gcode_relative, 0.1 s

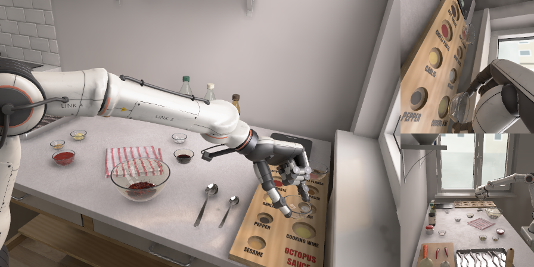R 574 -477 93, -23 -66 -71, 95 -32 -1, 44, tips 22 22 177, 21 110 178, 9 64 89, -14 61 79, -31 60 72. Base. Camera -87 -526 568, 81 40 -44, 46 -88 5

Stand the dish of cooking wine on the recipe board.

G91 G1 X0.5 Y-6.1 Z-5.2 A0.0 B0.0 C-0.2 S28.6
